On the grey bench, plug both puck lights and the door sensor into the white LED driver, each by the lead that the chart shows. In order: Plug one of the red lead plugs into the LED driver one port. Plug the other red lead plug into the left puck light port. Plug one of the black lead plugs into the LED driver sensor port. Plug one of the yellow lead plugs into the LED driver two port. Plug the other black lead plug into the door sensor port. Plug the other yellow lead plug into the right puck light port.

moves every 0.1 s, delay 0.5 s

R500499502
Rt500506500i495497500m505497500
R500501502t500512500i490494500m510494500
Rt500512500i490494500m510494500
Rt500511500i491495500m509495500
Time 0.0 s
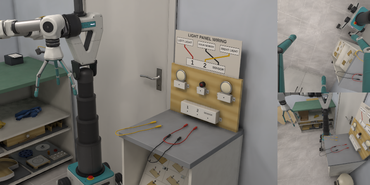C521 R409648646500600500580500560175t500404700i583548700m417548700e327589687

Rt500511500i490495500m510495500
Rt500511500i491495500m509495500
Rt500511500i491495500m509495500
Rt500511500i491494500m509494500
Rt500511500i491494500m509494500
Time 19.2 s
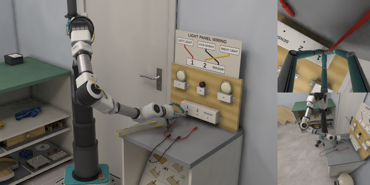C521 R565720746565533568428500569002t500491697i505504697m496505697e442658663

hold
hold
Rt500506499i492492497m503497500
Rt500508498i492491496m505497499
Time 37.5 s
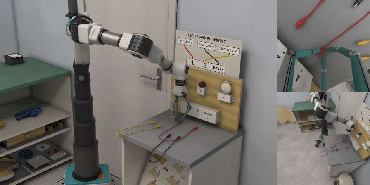C521 R557725738500600499404500530022t500482699i515509699m485509699e502606681

Rt500509497i489493496m510494496
Rt500512496i486492495m514492495
R498502501t500512496i489492495m512492495
Rt500515495i487490494m513490494
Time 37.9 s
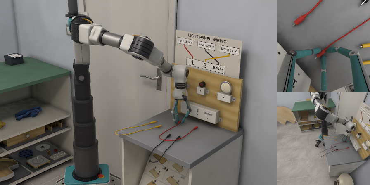C521 R558730738500600499404500527019t500484699i514508699m486508699e503608683

Rt500516494i487489493m511489494
Ri486488493m511488494
Rt500516495
Ri487488494m510487495
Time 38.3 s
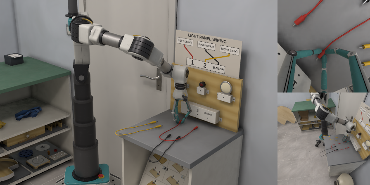C521 R558730738501600499404501527009t500487698i508506697m492506697e503609683

Ri488487494
hold
hold
Rt500508497i494494497m505493497
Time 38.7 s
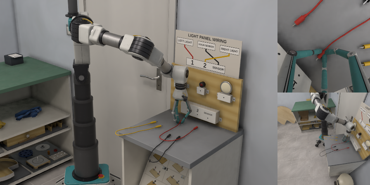C521 R558730738501600499404501527007t500487698i506506697m494506696e503609683

Rt500501500i499500500m500501500
Rt500499500i501501500m499500500
Rt500498500m499500500
Rt500497500i502500500m498500500
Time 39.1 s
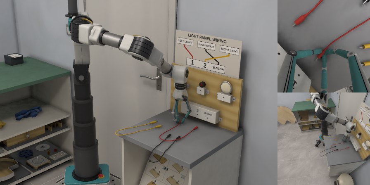C521 R558730738501600499404501527007t500487698i506505697m494505697e503609683

Rt500497500i503501500m497501500
Rt500493501i509504501m491503501
Rt500490502i512505502m488504502
Rt500489503i513505503m487505503
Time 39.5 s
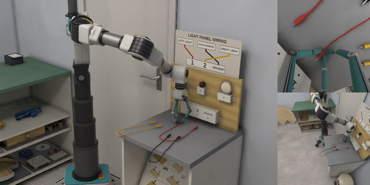C521 R558730738501600499404501527010t500486698i507507697m493507697e503609683

Rt500491503i511504503m489504503
R498500500t500497501i504502502m496502502
R499498501500501501500t500506498i493496498m508496498
R499498501500502501500t500514496i483490495m517491495
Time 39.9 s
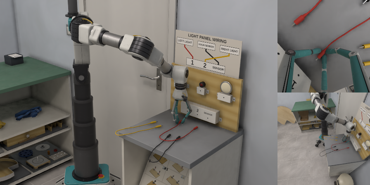C521 R558730738501600499404501527018t500482697i512508697m489508697e503609683

Rt500518495i478487492m523487492
R499499502t500510498i487492496m513493496
R499501501t500512496i489493495m509492496
R499502501t500507498i496497499m501496500
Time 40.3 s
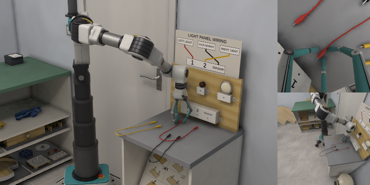C521 R558730738501600499404501527033t500476699i520511699m480511699e503609683

Rt500510498i493494498m504493499
Rt500511497i491492496m506491497
Rt500513496i488490495m509490496
Rt500514495i488489494m510489495
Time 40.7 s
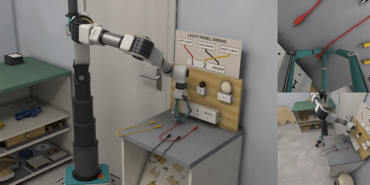C521 R558730738500600500404500529005t500486697i506504696m496505695e503608683

hold
hold
Rt500507498i494495498m505494498
Rt500499500i499500500m500500501
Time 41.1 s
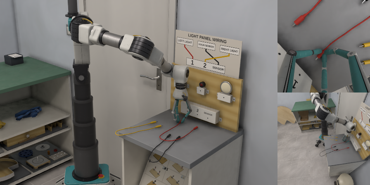C521 R558730738500600500404500529005t500487697i506505696m496505696e503609683

Ri501500500m499500500
Rt500499500i501500500m498501500
Rt500498500i502500500m498501500
Rt500498500i503501500m497501500
Rt500493501i510504502m490504502
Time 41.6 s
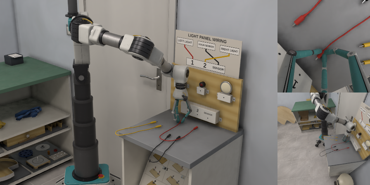C521 R558730738500600500404500529005t500487697i506505696m496505696e503609683

Rt500490502i513506502m489504502
Rt500488503i509504503m491503503
Rt500490502i507503502m493503502
R499500500t500501502i500500502m498500502
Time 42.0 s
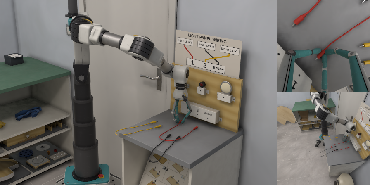C521 R558730739500600500404500529010t500484697i508506696m494507696e503609683

R499499501500502500500t500503501
Rt500504501i497498501m502498501
Rt500506500
Rt500508497i491495497m508495497
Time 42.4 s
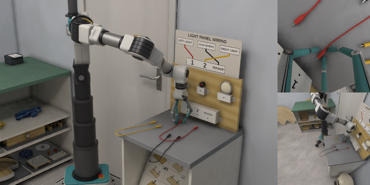C521 R558730739500600500404500528030t500476699i518511698m484510698e503609683

Rt500515495i483490494m517490494
R499501501t500518493i477487490m523487490
R499502501i484490493m517489493
R499503501t500513496i490492496m508491496
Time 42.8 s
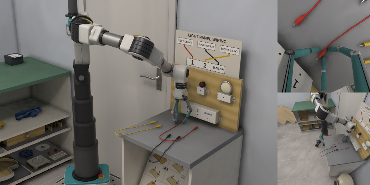C521 R558730739500600500405500530028t500478700i517510700m484510700e503609683

Rt500511497i493493497m505492498
Rt500512497i490491496m507490497
Rt500514496i488490495m509488496
Rt500515495i487489494m510487494
